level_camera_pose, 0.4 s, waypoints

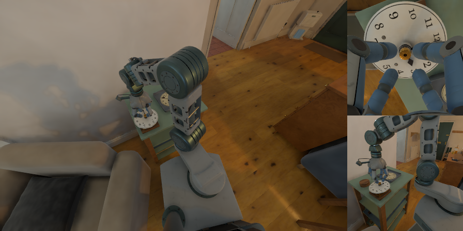R -173 582 416, 0 100 0, 59 0 81, 37, tips 0 -28 157, 27 0 157, 0 29 157, -28 0 158. Base. Camera 713, 0 83 56, 100 0 0
R457646354500600500559500581037t500500500i500500500m500500500r500500500 B500500500

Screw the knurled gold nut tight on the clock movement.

R462623356500600500558500581060t500489500i512500500m500510500r489500500
